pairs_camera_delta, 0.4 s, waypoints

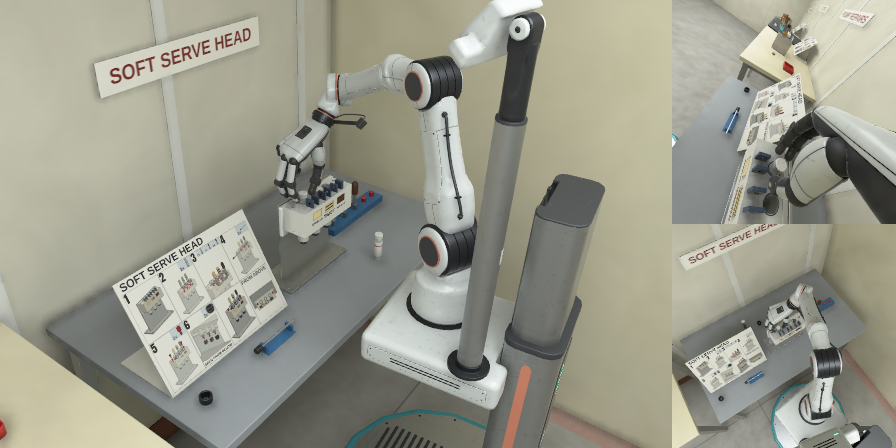R -91 -88 1699, -3 86 52, -78 30 -55, 38, tips 21 37 177, 34 96 178, 9 96 177, -14 58 93, -30 55 84. Base. Camera 1128, 1 -85 -53

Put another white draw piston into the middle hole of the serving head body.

position x=-30 y=-26 z=-16 grip=+1 thumb thumb_x=+0 thumb_y=+0 thumb_z=-1 index index_x=+0 index_y=-1 index_z=+0 middle middle_x=+0 middle_y=+0 middle_z=+0 ring ring_x=+0 ring_y=+0 ring_z=+1 little little_x=+0 little_y=+0 little_z=+0
